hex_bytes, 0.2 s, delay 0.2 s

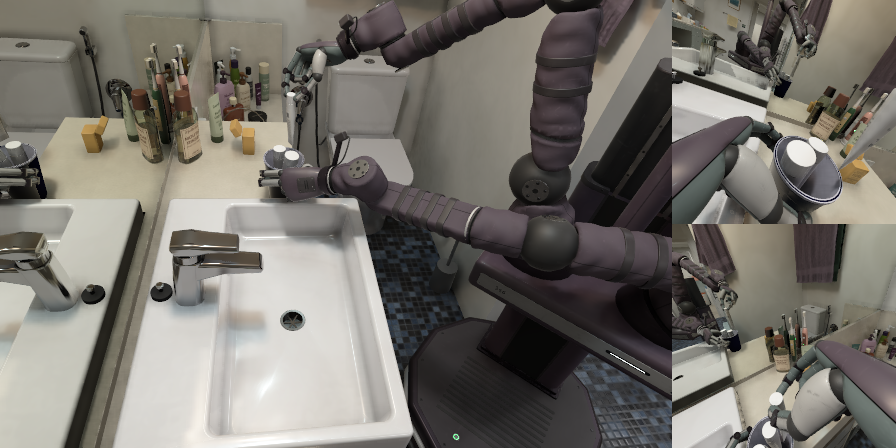R -53 469 930, -44 75 -50, -75 0 66, 4, tips 15 27 139, 15 56 140, 7 36 67, -9 35 59, -22 34 53. L -60 653 876, -33 53 78, 92 0 39, 82, tips 15 7 140, 24 -92 140, 6 -88 140, -9 -35 57, -23 -35 52. Camera 741, 7 68 73, 100 -10 0

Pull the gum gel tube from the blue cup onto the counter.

7159927B7800800800FFC80080080080080080080080080080080080080080080080080080080080080068B800800800800800800800800800800800800800800800
